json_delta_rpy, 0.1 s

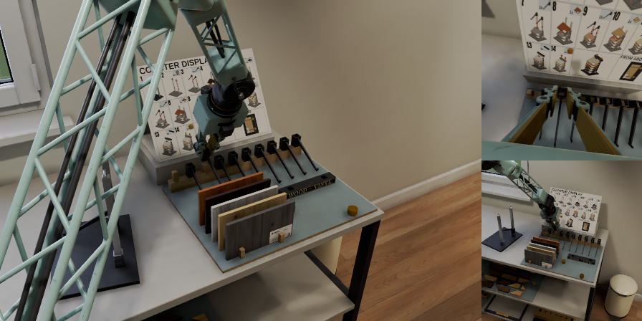R 735 -597 131, 53 -2 -85, -2 -100 1, 22. Base. Camera -311 -94 809, 73 -44 -53, -50 -86 2

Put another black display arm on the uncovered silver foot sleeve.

{"arm": {"position": {"x": -3.6, "y": 11.2, "z": 15.6}, "rotation": {"roll": 0.1, "pitch": 0.2, "yaw": -3.0}, "grip": 0.05}}
